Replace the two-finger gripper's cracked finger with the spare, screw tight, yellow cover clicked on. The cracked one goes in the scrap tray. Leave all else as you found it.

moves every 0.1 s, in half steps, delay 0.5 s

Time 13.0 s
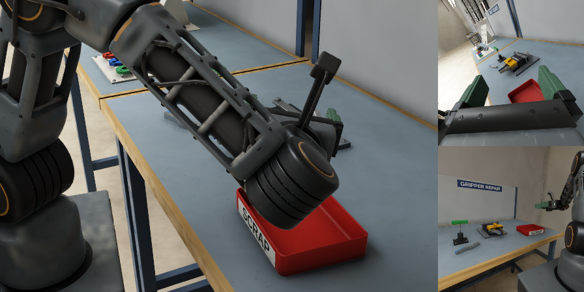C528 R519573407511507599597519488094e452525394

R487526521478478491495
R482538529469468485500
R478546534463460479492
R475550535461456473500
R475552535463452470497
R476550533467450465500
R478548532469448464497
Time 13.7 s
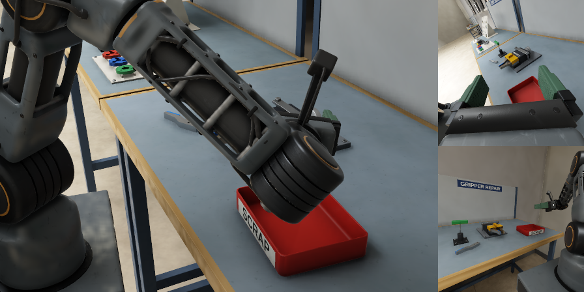C528 R517578411498520598599511500093e453525395

R479548530474444463500
R482546527477442460497
R484544524480440459500
R485542522482436458496
R488538519485434462500
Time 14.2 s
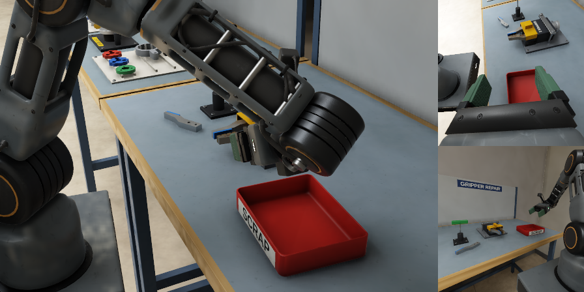C528 R510591420471552580592491539080e454524402

R492534514485430462497
R496530509485426464500
R499526508486424466496
R503520510489420469500
R505514513490418472497
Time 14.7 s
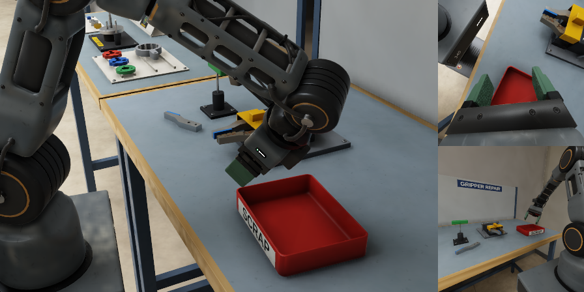C528 R505604427459581543541474587073e452522410

R508510516491418475500
R510506519491418479497
R513504521489418480500
R516500524488418482500
R517496526488420482500
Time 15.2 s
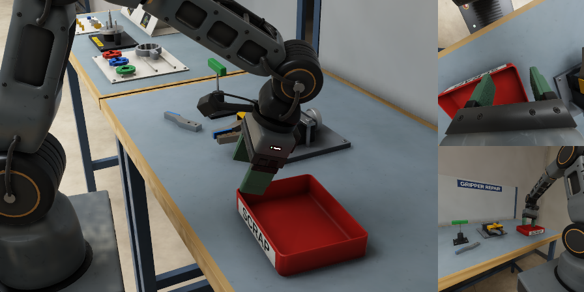C528 R505611430470595505464483592063e447521415

R519494527486422481494
R518492531486420481500
R516488539488418482497
R513486547489414485500
R509484551488412487497
